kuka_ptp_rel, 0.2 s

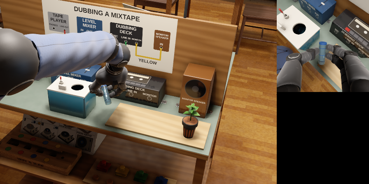R joints 140 30 -145 97 -19 41 -172, 863 -119 117, 14 52 -84, 97 -25 1, 17, tips 0 -22 176, 15 18 177, -15 18 177. Torso joints 425. Base. Camera 271 -1103 841, 51 68 -53, 81 -58 4

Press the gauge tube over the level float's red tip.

PTP_REL {A1 -0.25, A2 1.49, A3 -1.62, A4 0.42, A5 9.72, A6 2.52, A7 0.01}
GRIP(2.7)
